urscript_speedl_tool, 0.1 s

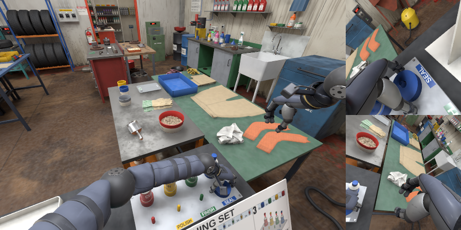R 343 319 399, 0 100 1, -4 -1 100, 32, tips 15 23 124, 24 71 126, 6 71 125, -10 41 66, -22 40 59. L 221 660 371, 0 100 0, -95 0 -31, 89, tips 15 5 125, 24 -99 126, 7 -98 125, -10 -41 64, -21 -39 58. Base. Head 0 35. Camera 1540, 0 57 82, 100 0 0

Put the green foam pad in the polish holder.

speedl(in_tool([0.000, 0.000, 0.000, 0.00, 0.00, 0.00]), a=5) # right
rq_move(168) # right
set_thumb([0.000, 0.000, 0.000]) # right
set_index([0.000, 0.000, 0.000]) # right
set_middle([0.000, 0.000, 0.000]) # right
set_ring([0.000, 0.000, 0.000]) # right
set_little([0.000, 0.000, 0.000]) # right
speedl(in_tool([0.000, 0.000, 0.000, 0.00, 0.00, 0.00]), a=5) # left
rq_move(18) # left
set_thumb([0.000, 0.000, 0.000]) # left
set_index([0.000, 0.000, 0.000]) # left
set_middle([0.000, 0.000, 0.000]) # left
set_ring([0.000, 0.011, 0.009]) # left
set_little([-0.005, -0.002, 0.010]) # left
set_base([0.000, 0.000, 0.00])
set_head([0.00, 0.00])
